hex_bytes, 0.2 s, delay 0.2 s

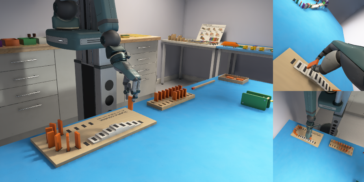R -16 303 841, -3 100 -5, 69 -1 -73, 8, tips 15 30 125, 15 63 126, 7 44 69. Base. Camera 433, 1 31 95, 100 -2 0

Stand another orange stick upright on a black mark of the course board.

800800800800800800FFF800800800800800800800800800AA87FF7FA
